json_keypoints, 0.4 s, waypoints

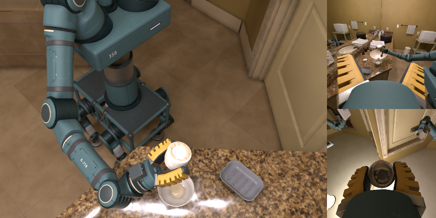R 655 -302 249, 39 74 55, -89 46 0, 49. L 542 195 469, 19 -98 -7, -98 -18 -11, 87. Camera 834 -550 890, -39 42 -82, 72 70 2
{"right": {"points": [608.2, -390.7, 182.1, 685.3, -318.4, 248.6, 623.9, -286.2, 248.6]}, "left": {"points": [520.0, 313.0, 477.8, 489.8, 185.9, 463.8, 594.5, 204.9, 475.0]}}

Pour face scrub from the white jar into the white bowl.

{"right": {"points": [605.9, -390.2, 370.8, 679.5, -314.8, 435.8, 625.9, -286.6, 435.6]}, "left": {"points": [518.0, 312.8, 478.5, 487.8, 185.7, 464.4, 592.5, 204.6, 475.9]}}
